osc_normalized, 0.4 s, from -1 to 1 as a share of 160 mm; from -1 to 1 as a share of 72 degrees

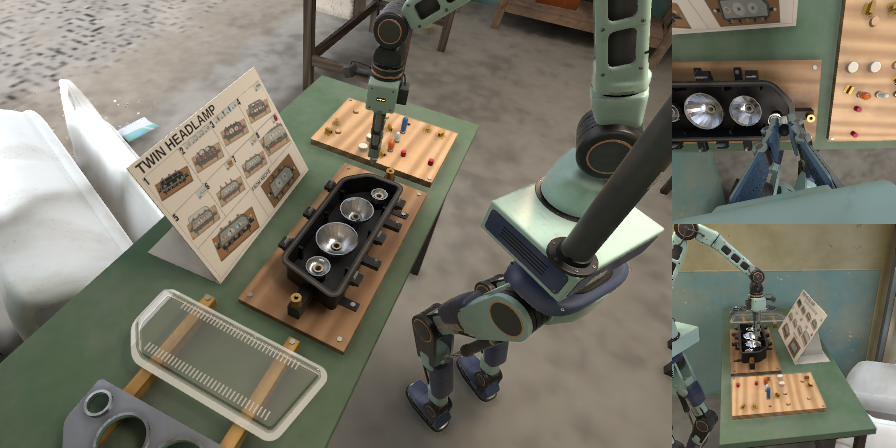R 367 274 166, 0 -1 -100, 74 -67 1, 15. Base. Camera -259 779 765, 56 -37 -74, -49 -87 6

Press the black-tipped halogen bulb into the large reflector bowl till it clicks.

[-0.348, 0.476, -0.117, 0.000, 0.000, 0.000, 1.00, 0.000, 0.000, 0.000]
